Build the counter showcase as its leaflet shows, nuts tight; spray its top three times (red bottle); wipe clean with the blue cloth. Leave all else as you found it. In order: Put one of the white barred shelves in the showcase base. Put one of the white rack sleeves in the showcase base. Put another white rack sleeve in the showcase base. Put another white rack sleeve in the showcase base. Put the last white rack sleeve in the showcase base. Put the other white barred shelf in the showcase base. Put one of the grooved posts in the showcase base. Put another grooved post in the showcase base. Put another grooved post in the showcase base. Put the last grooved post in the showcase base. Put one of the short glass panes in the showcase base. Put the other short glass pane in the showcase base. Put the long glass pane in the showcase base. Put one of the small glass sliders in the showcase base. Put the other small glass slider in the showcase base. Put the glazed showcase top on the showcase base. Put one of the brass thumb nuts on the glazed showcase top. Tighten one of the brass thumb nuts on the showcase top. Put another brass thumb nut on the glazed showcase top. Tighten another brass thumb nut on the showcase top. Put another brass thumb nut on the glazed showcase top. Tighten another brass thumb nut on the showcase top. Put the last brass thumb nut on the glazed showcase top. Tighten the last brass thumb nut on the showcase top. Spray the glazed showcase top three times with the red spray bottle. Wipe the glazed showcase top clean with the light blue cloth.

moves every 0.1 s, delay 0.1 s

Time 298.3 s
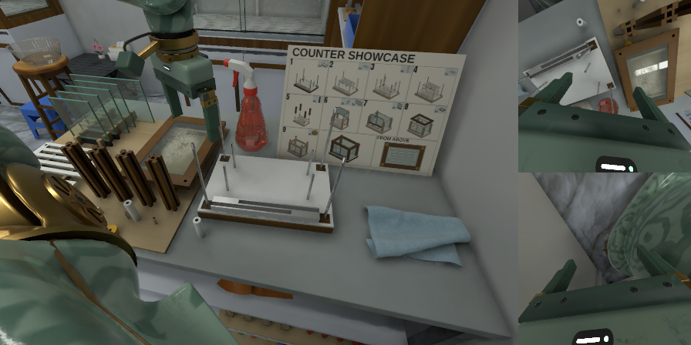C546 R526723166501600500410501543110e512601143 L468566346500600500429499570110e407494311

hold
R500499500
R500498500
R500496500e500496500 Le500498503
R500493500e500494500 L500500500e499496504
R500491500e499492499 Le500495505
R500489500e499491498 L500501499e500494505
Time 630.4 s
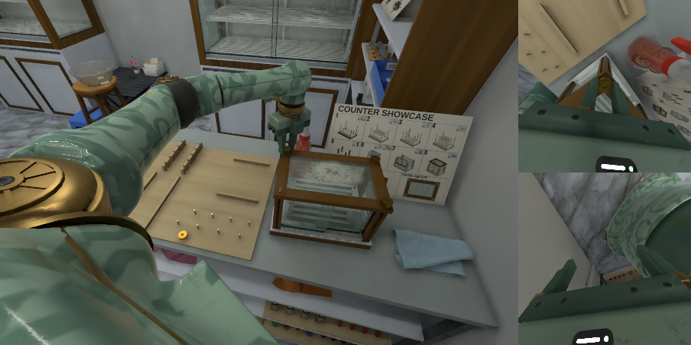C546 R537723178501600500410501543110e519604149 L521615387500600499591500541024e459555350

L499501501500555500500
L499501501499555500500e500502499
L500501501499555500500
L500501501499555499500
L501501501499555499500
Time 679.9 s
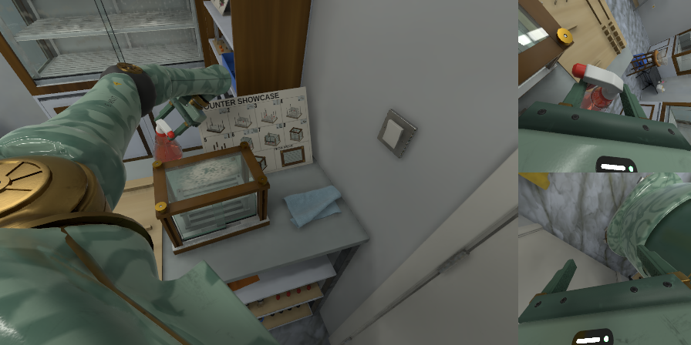C546 R537724177501600500410501543110e519605149 L427604399423560477440447560058e441549349

L500498500501500501500
L500498500501500501493
hold
L500499500501500501500
L500499500501500501493
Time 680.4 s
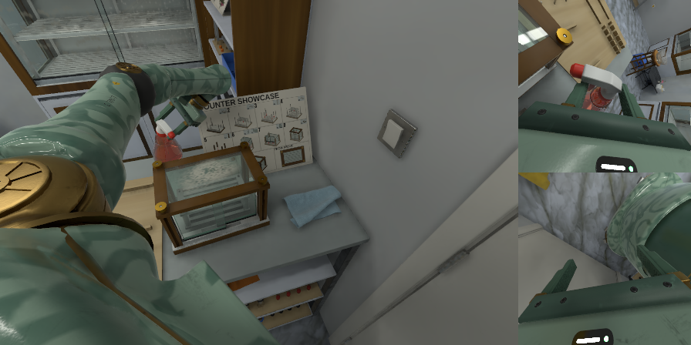C546 R537724177501600500410501543110e519605149 L427604399423560477441446560053e441549349

hold
L501498499501500501493
hold
L500499500501500501493
L499499500501500501504
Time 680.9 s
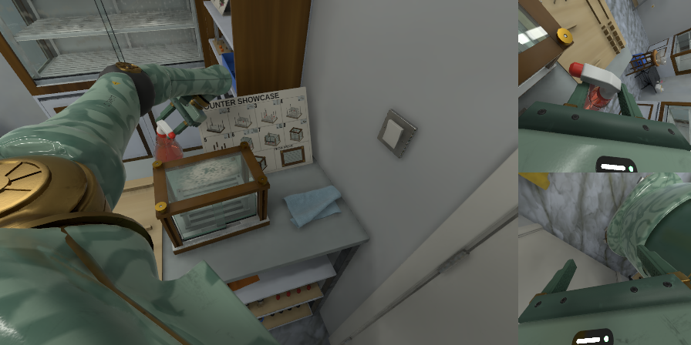C546 R537724177501600500410501543110e519605149 L427604399423559478441446560049e440549349

L500499500
hold
hold
hold
hold
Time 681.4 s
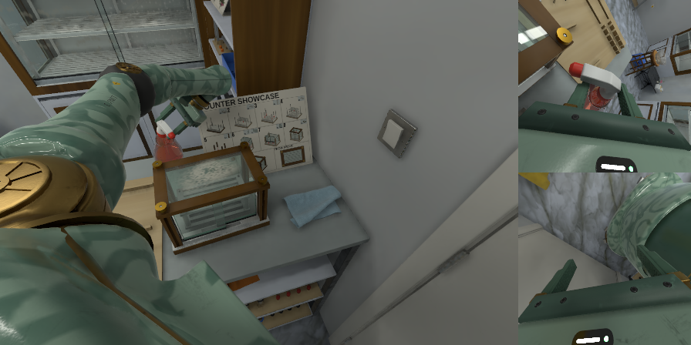C546 R537724177501600500410501543110e519605149 L427604399423559478441445560050e441549349

L501499500497500497508
L502499499494499494500
L503499499492499492500
L503499500490500491500
L502499500492500492500
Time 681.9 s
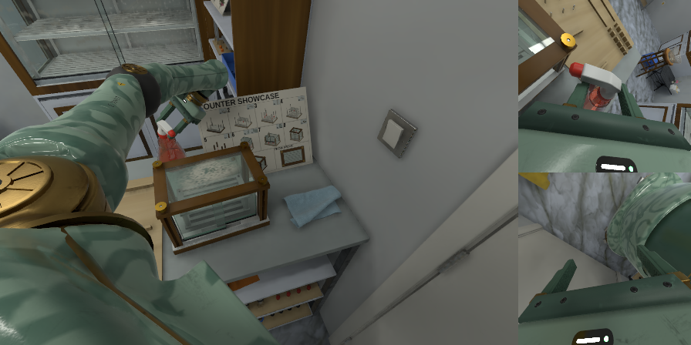C546 R537724177501600500410501543110e519605149 L428604399430565470435460564051e443550349

L502498499495500495500
L501498499497500498500
hold
hold
L500499500500500500509
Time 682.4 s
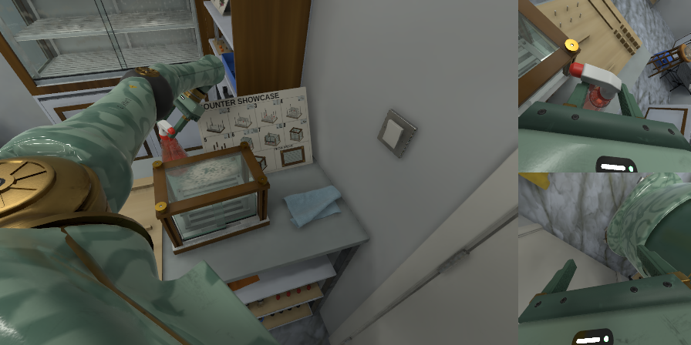C546 R537724177501600500410501543110e519605149 L428604399434567464433470567051e448551349

hold
L501499500500500500509
hold
L500499500501500500509
hold
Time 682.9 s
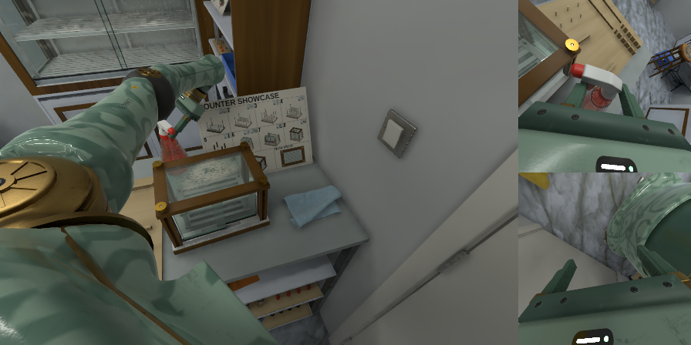C546 R537724177501600500410501543110e519605149 L428605399435567464432471567055e449552349

L500498500500500500509
hold
L501499500500500501509
hold
hold
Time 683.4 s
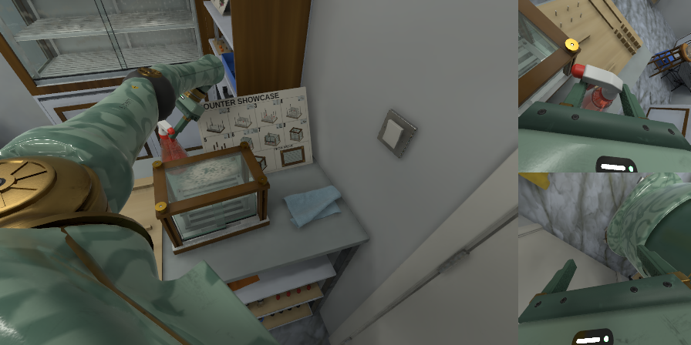C546 R537724177501600500410501543110e519605149 L428605399435567464432471567057e449552349

L500498499501500500509
hold
hold
hold
L500499500500500501509
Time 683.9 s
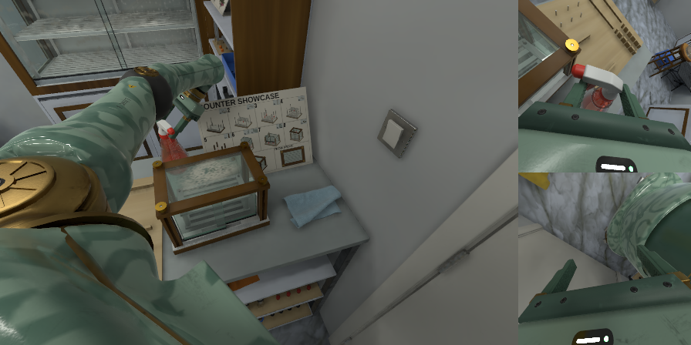C546 R537724177501600500410501543110e519605149 L428604399435567464432471567058e448551349

hold
L500499500500500501509
hold
L501498500501500500500
hold
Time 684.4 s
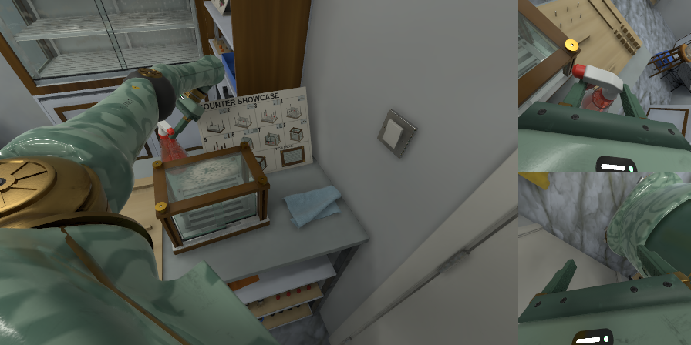C546 R537724177501600500410501543110e519605149 L428605399435567464432471567059e449552349

hold
L500498500502499504508
L500497500503499508500
L500496500504498511500
L500496500505498513500
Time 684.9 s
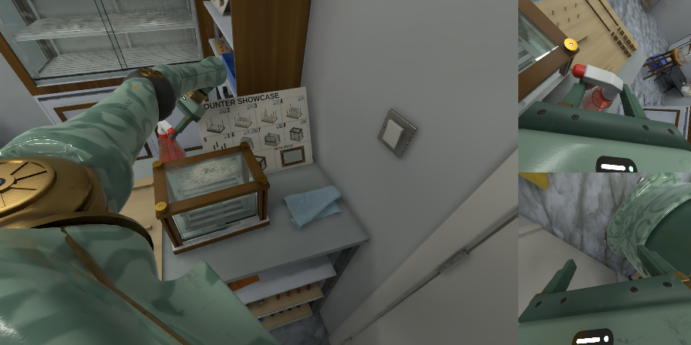C546 R537724177501600500410501543110e519605149 L428604399431563465434463565058e449552349

L500496499505498511508
L500497499504499508500
L499497500502500505508
L500498500501500502500
L500498500501500501508
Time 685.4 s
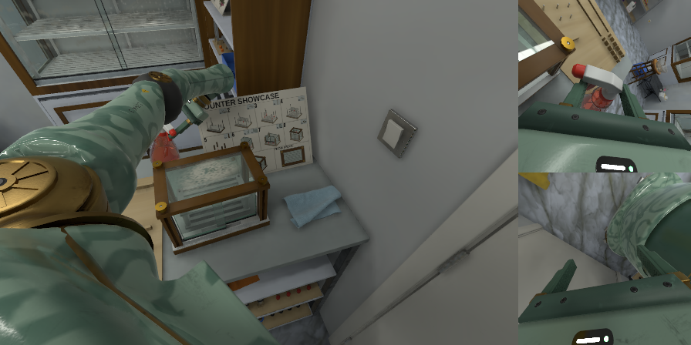C546 R537724177501600500410501543110e519605149 L428603399423554467439450561057e452553349

L500499500
hold
hold
L500498500500500501504
hold
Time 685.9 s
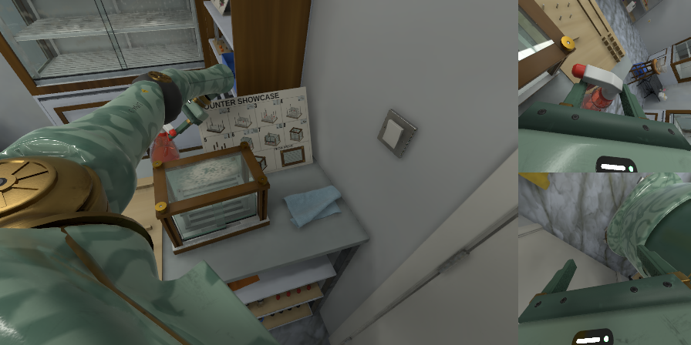C546 R537724177501600500410501543110e519605149 L428603399423554467439450561053e452553349

L500498500501500501504
hold
L500499499501500501504
hold
hold
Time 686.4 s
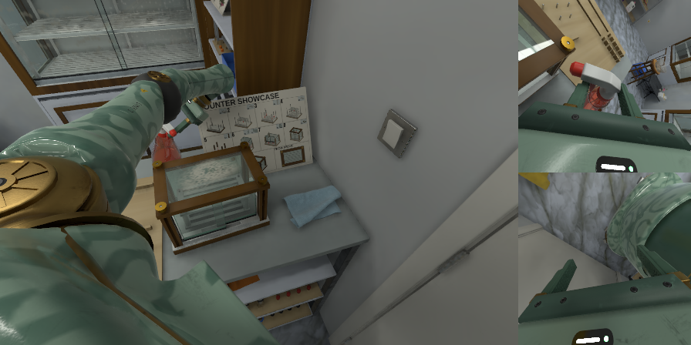C546 R537724177501600500410501543110e519605149 L428603399422554467439449561050e452553349

hold
L501499500497500497508
L501499500494500494500
L501498500493500493500
L501498499494500495500e525507498
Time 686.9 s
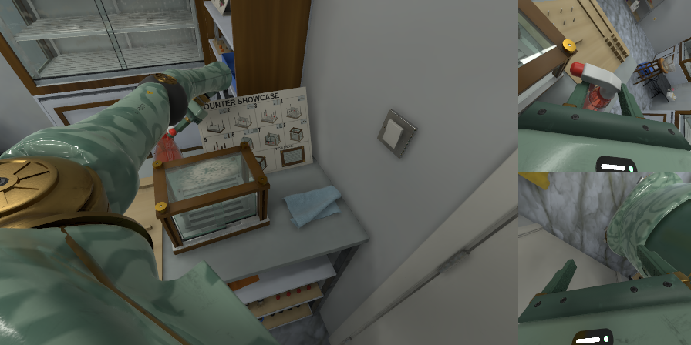C546 R537724177501600500410501543110e519605149 L428603398428558462435460565051e457555349

L501498498497501498508
Le501501501
L499498499500500500500
hold
hold
